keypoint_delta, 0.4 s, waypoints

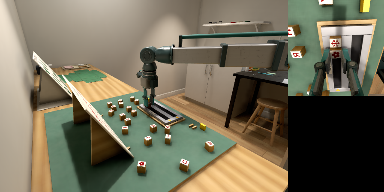R 23 312 680, 0 100 0, 83 0 55, 21. Base. Camera 370, 0 38 93, 100 1 0

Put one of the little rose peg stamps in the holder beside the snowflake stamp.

R499508502490500494509500506 B500500500
